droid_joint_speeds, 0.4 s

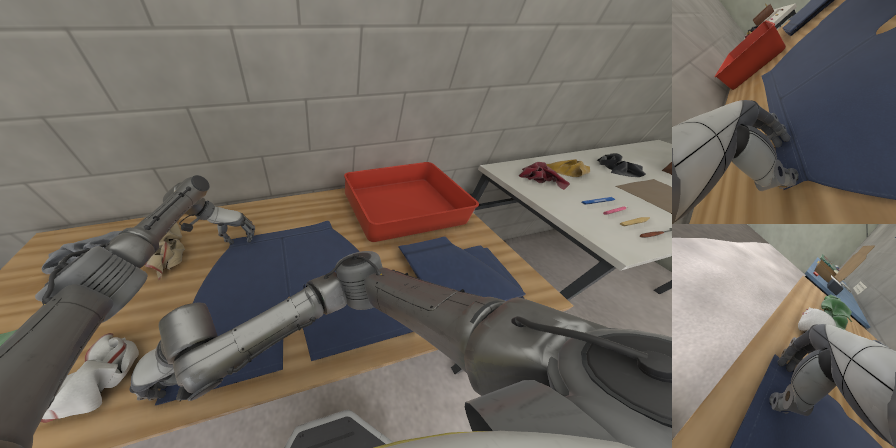R joints 58 -2 -85 100 40 -60 25, 339 303 17, 0 0 -100, 0 100 0, 43, tips 14 20 134, 25 80 135, 6 80 135, -11 80 131. L joints 62 27 -42 42 93 -74 -72, 771 187 18, 0 -1 -100, -9 100 -1, 44, tips 14 -21 134, 25 -81 135, 6 -81 135, -11 -80 131. Torso joints 728. Base. Head -14 43. Camera 136 -19 631, 71 -18 -69, -25 -97 0

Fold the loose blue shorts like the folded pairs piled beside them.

[0.00, 0.00, 0.00, 0.00, 0.00, 0.00, 0.00, 0.79, 0.001, 0.007, 0.001, 0.000, -0.016, 0.000, 0.000, -0.013, 0.000, 0.000, -0.016, 0.000, 0.00, 0.00, 0.00, -0.01, 0.00, 0.00, 0.00, 0.69, 0.002, -0.011, 0.000, 0.000, 0.014, 0.000, 0.000, 0.013, 0.000, 0.000, 0.016, 0.000, 0.000, 0.000, 0.000, 0.000, 0.00, 0.00]
